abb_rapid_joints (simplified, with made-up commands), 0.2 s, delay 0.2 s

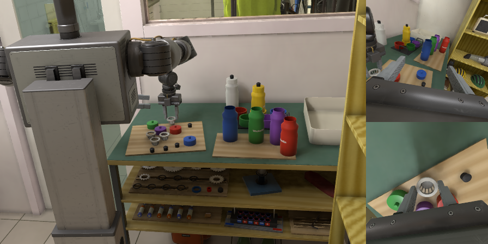R joints 81 14 -116 52 -62 9 -35, 632 -228 55, 0 0 -100, -21 -98 0, 48. L joints 63 17 -109 113 15 -19 -122, 399 -156 233, 18 -97 -17, -98 -18 0, 96. Torso joints 927. Base. Camera -1134 -446 830, 91 8 -41, 6 -100 -7
T_ROB_R: MoveAbsJ [81.1,13.5,-115.7,51.8,-62.5,9.5,-35.4], v10, fine, tool0;
T_ROB_R: g_MoveTo 47.6;
T_ROB_L: MoveAbsJ [63.4,17.3,-108.8,112.8,15.2,-18.5,-122.3], v10, fine, tool0;
T_ROB_L: g_MoveTo 95.8;
Set_torso [926.7];
Set_base [0.0,0.0,0.0];

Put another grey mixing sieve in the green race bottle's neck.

T_ROB_R: MoveAbsJ [91.8,24.6,-113.9,71.3,-68.5,8.8,-30.2], v400, fine, tool0;
T_ROB_R: g_MoveTo 44.2;
T_ROB_L: MoveAbsJ [63.4,17.2,-108.8,112.7,15.2,-18.6,-122.3], v10, fine, tool0;
Set_base [0.1,0.0,0.0];
